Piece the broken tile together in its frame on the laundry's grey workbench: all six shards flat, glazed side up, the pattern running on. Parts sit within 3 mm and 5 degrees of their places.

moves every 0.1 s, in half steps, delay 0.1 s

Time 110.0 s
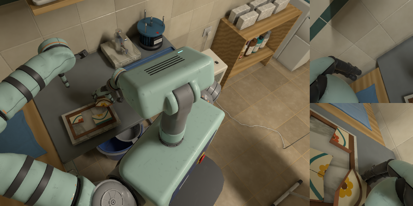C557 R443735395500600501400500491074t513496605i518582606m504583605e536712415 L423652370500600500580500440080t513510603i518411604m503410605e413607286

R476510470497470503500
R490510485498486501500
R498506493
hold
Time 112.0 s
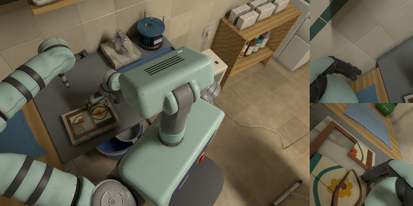C557 R441740393502600500402502480074t512496605i517582606m504583605e532712415 L423652370500600500580500440080t513510603i518411604m503410605e413607286

R502506499
hold
hold
hold
R502498499t500505501i500496501m500499500
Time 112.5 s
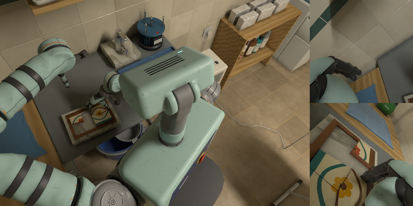C557 R441741393502600500402502480074t512496605i517582606m504583605e532712415 L423652370500600500580500440080t513510603i518411604m503410605e413607286

R502500499t500499500i500499500m500499500
Ri500501500m500501500
Rt500499500i500501500m500502500
Rt500499500i500501500
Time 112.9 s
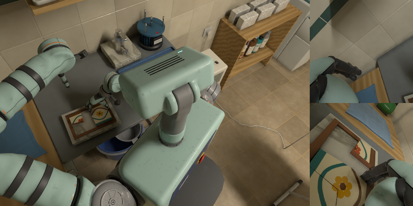C557 R441741393502600500402502480077t512494605i517584606m504584605e532712414 L423652370500600500580500440080t513510603i518411604m503410605e413607286

hold
hold
R502484499
R504470499
R513468506i500501500m500502500
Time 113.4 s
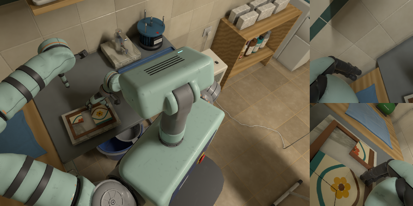C557 R441738393501600500402501480079t512494604i517584606m504585605e532711416 L423652370500600500580500440080t513510603i518411604m503410605e413607286

R529472515t501499500i500502500e521494513
R556480529m500502500
R580486547t501499500i500502500
R600490559500498500500t500499500
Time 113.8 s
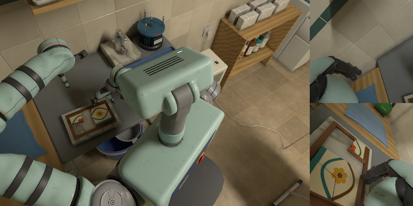C557 R455734402501600500402501480081t513492604i518587605m503587605e544709420 L423652370500600500580500440080t513510603i518411604m503410605e413608286

R612492564e622468517
R616494566e627462506
R618496568500500500500e626454497
R618498568500498500500e620448488
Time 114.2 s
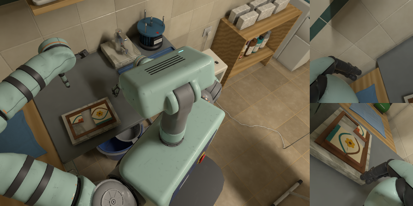C557 R478733415500600500402500479081t513492604i517585606m503587605e572700421 L423652370500600500580500440080t513510603i518411604m503410605e413608286

R616498567e611444478
R616498567i500502499e601444469
R618498566500500500500e588450463
R618498568e575460459
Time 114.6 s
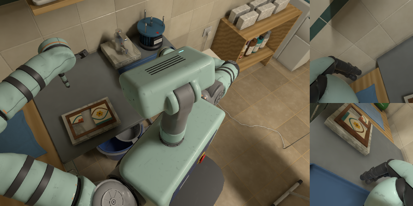C557 R507733432499600499402499478081t513492604i517584606m503587605e595688414 L423652370500600500580500440080t513510603i518411604m503410605e413608286

R618498568e561470457
R618496568501498498500e547476462
R618498568
R614504567
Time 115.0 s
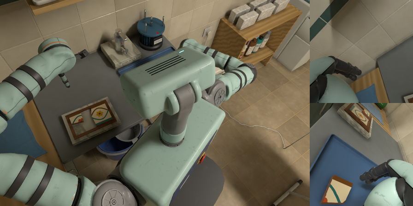C557 R530733445499600499403499477081t513492604i517583606m503587605e606683406 L423652370500600500580500440080t513510603i518411604m503410605e413608286

R607508563502500501500
R588516549
R563524533
R536528519
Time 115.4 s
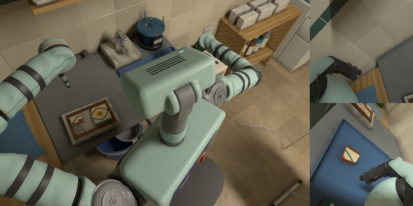C557 R549738457498600500403498477081t513492604i517583606m503587605e608684403 L423652370500600500580500440080t513510603i518411604m503410605e413608286

R517528507
R508514500
R503502497
hold
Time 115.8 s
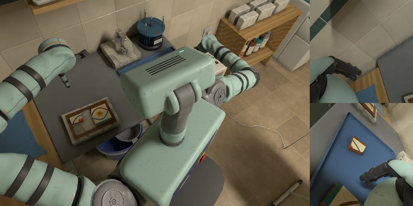C557 R551741458498600500403498477081t513492604i517583606m503587605e607686403 L423652370500600500580500440080t513510603i518411604m503410605e413608286

hold
R505506497501498498500t500504501i500502500m500498500
R509514497t500507501i500496500m500492500
R506514495t500506500i500492499m500489500
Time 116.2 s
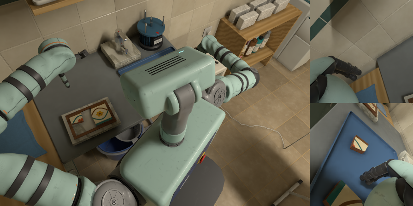C557 R552743458499600500403499476076t513495605i517583606m504584605e607686403 L423652370500600500580500440080t513510603i518411604m503410605e413608286

R501512496t500504500i500498499m500496500
R501512498t500503500i501499500m500496500
R501512498t500501500m500499500
Rt500504500i500496500m500498499
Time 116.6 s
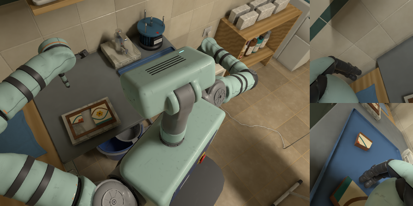C557 R552747458499600500403499476065t513500605i518578606m504577605e606689402 L423652370500600500580500440080t513510603i518411604m503410605e413608286

Rt500501500i500500499m500499500
Rt500501500i500501500m500499500
Rt500507500i500497500m500497500
Rt500501500i500498500m500499500
Rt500505500i500495500m500498500
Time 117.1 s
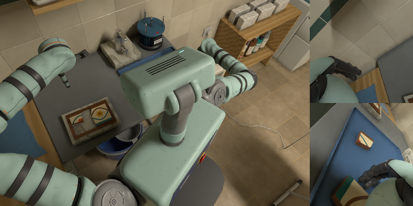C557 R552747458499600500403499476058t513505605i518576606m504575605e606689402 L423652370500600500580500440080t513510603i518411604m503410605e413608286

Rt500497500i500501500m500501500
R499496496
hold
Rm500501500
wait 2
R501498498t500503500i500495500m500494500
R501500498t500509500i500490500m500489500
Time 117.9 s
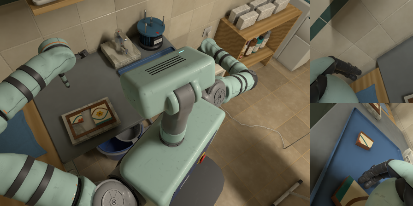C557 R552747458499600500403499476059t513503605i518575606m504575605e606689402 L423652370500600500580500440080t513510603i518411604m503410605e413608286

R501500496t500510500i500489500m500489500
Rt500509500i500496500m500495500
Rt500498500m499500500
Rt500504499i500497499m500499499
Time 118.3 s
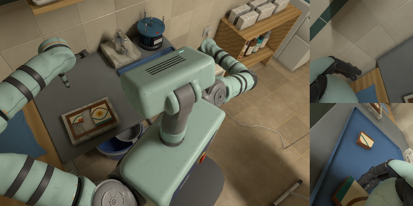C557 R552747457499600500403499476046t513509605i518567606m503567605e606689402 L423652370500600500580500440080t513510603i518411604m503410605e413608286

Rt500509499i500493499m500496499
R501494498t501513499i500492499
R501484498m500496499
R497470495t501514498i499491499m500493499
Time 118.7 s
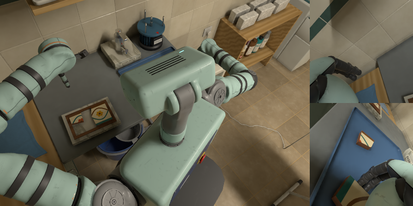C557 R552746458499600500403499476044t513510605i518566605m503566605e606688402 L423652370500600500580500440080t513510603i518411604m503410605e413608286

R487456488i499490499
R473448479500498500500
R449456462500496500500
R425468444499496502500
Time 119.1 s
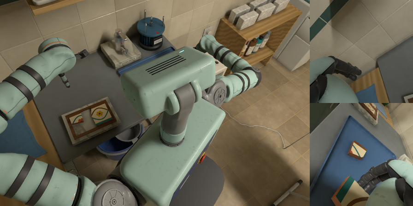C557 R545737453500600500403500475043t513509604i517565605m503565605e608683403 L423652370500600500580500440080t513510603i518411604m503410605e413608286

R405478432499494502500
R393484425499494502500
R390490420499494502500e471514529
R388492419499492502500e458522536
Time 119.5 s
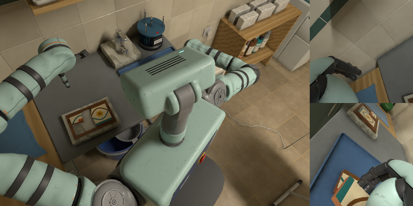C557 R520734435500600500405500470043t513509604i517565605m503565605e605684407 L423652370500600500580500440080t513510603i518411604m503410605e413608286

R388492419499492502500e446526542
R386492419499494502500e435532545
R386494419499494502500e420542545
R388494419499492502500e405550539
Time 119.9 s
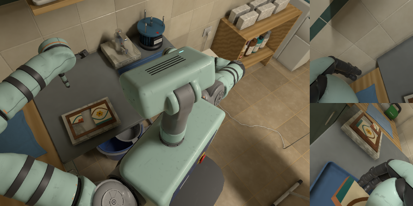C557 R495734418500600500406500465043t513509604i517565605m503565605e590691417 L423652370500600500580500440080t513510603i518411604m503410605e413608286

R386496419499492502500e393556531
R386496419499494502500e381556521
R386494419499494502500e374554511
R386494419499492502500e369548499
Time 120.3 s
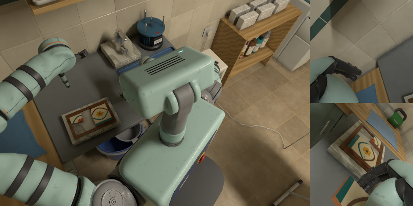C557 R473734403500600500408500461043t513509604i517565605m503565605e564703422 L423652370500600500580500440080t513510603i518411604m503410605e413608286

R386496419499492502500t500515498e366540488
R386496419499494502500e367530477
R386496419501494502500e370520468
R388496419501492502500e373512458
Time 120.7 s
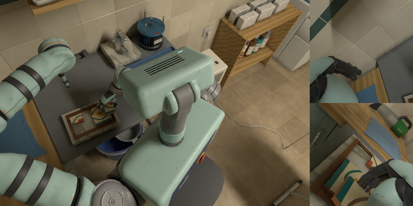C557 R444734384500600500410500456043t512509604i517565605m503565605e535709418 L423652370500600500580500440080t513510603i518411604m503410605e413607286

R392498420499492502500e381504452
R397500424501494502500e392496447
R418502438501496502500e417494450
R444506456501496502500
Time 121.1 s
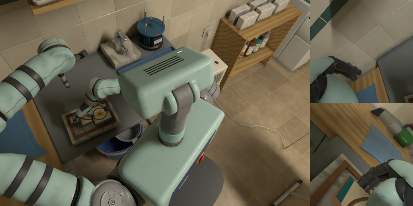C557 R426735371500600499412500452043t512509604i517565605m503565605e512709408 L423652370500600500580500440080t513510603i518411604m503410605e413607286

R469510476
R487510488
R495506494
hold
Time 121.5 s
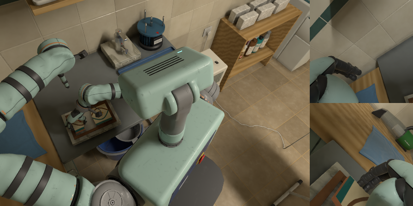C557 R421737367500600500413500451043t512509604i517565605m503565605e508709404 L423652370500600500580500440080t513510603i518411604m503410605e413607286

hold
hold
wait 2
R504498501
hold
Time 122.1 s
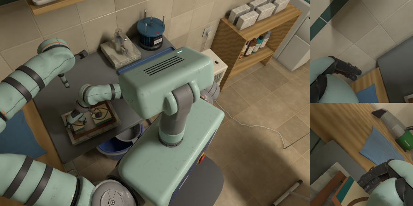C557 R421738367499600500413499451043t512509604i517565605m503565605e508709404 L423652370500600500580500440080t513510603i518411604m503410605e413607286

R502496501
hold
hold
R501500496496500505500
R502504494493502510500
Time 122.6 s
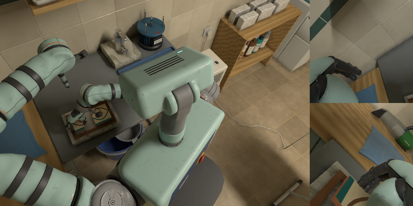C557 R421738367497600498413496452043t512509604i517565605m503565605e509709404 L423652370500600500580500440080t513510603i518411604m503410605e413607286

R502510499
R501512502
R500510500
R501506498
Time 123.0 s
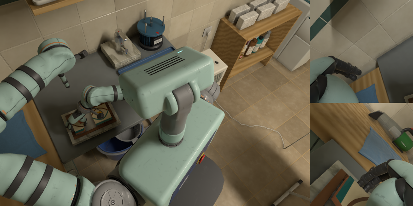C557 R421741367495600497412494452043t512509604i517565605m503565605e511711403 L423652370500600500580500440080t513510603i518411604m503410605e413607286

R502502499
R502498499
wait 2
R502498499t500507500i500496500m500497500
Rt499500500i500499500m500499500
